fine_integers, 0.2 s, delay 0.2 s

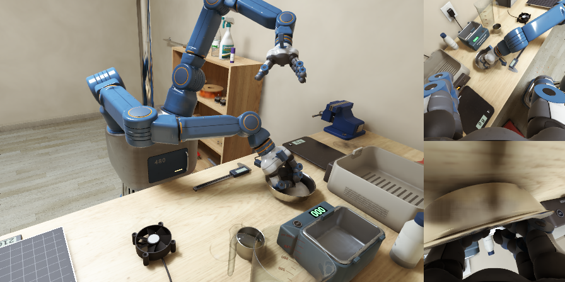R 648 179 38, 65 36 -67, -18 93 32, 8, tips 0 -17 108, 15 17 110, -15 9 110. L 444 288 303, 53 -52 -67, -78 -62 -14, 115, tips 0 72 116, 15 -71 117, -15 -71 117. Camera 1033 -416 495, -72 53 -46, 57 82 6
64818,17866,3782,-684,23549,4839,757,0,-1728,10762,1543,1655,10965,-1483,921,10992,44395,28769,30256,23714,-12357,11352,11460,0,7198,11557,1520,-7066,11728,-1520,-7066,11728

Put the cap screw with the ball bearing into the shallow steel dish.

64819,17875,3802,-687,23548,4836,1101,0,-1919,10757,1559,1874,10966,-1483,1221,10792,44388,28762,30262,23714,-12360,11358,11460,0,7198,11557,1520,-7068,11728,-1520,-7068,11728
